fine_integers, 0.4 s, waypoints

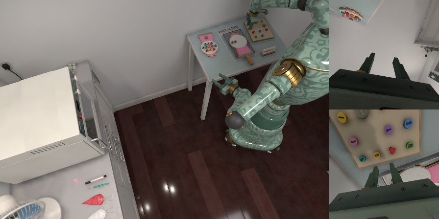R 501 -319 56, 0 0 -100, -78 63 0, 32. L 365 278 171, 97 -13 -19, 13 99 0, 52. Base. Camera 0 1020 1428, 34 -26 -91, -73 -68 -8
50126,-31862,5648,-13567,28278,-1,3161,36503,27830,17141,1155,17632,-931,5186,0,0,0

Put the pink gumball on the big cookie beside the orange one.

50006,-42394,4420,-12765,28649,17,3161,36503,27844,17139,1149,17633,-929,5186,9,-2,0
